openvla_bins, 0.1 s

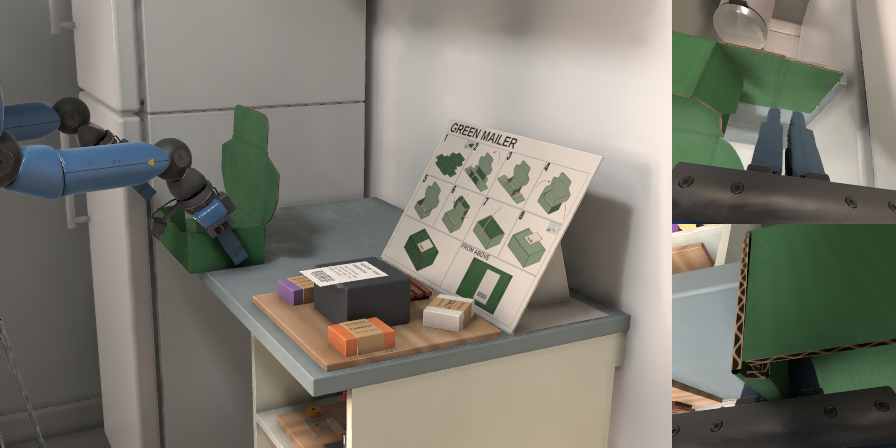R -186 56 1606, 47 76 44, -43 -24 87, 13. L -402 -68 1819, 58 67 47, -44 -24 87, 10. Base. Camera 1350, 0 -96 -27

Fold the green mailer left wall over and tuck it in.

128 130 129 125 128 127 12 117 141 134 130 130 123 28 128 128 128
